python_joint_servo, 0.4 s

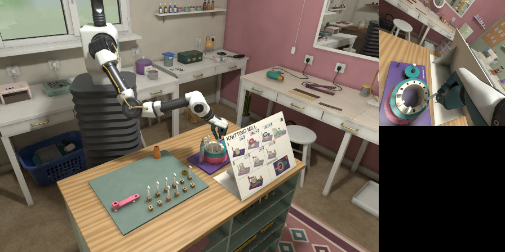R joints 24 34 81 35 -66 -5, 550 -452 972, 6 0 -100, 100 -2 6, 0, tips 15 36 124, 17 51 125, 6 45 62, -10 43 56, -22 42 51. Torso joints 446. Base. Camera 224 -1509 1672, 14 85 -51, 99 -15 2
arm.servo_j([0.417, 0.592, 1.408, 0.617, -1.154, -0.081])
arm.gripper.move(0.000)
arm.move_thumb(0.015, 0.036, 0.124)
arm.move_index(0.017, 0.051, 0.125)
arm.move_middle(0.006, 0.045, 0.062)
arm.move_ring(-0.010, 0.043, 0.056)
arm.move_little(-0.022, 0.042, 0.051)
torso.move(0.446)
base.move(0.000, 0.000, 0.000)

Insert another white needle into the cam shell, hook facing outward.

arm.servo_j([0.410, 0.592, 1.413, 0.613, -1.151, -0.074])
arm.move_thumb(0.017, 0.047, 0.121)
arm.move_index(0.017, 0.047, 0.123)
arm.move_little(-0.021, 0.041, 0.051)
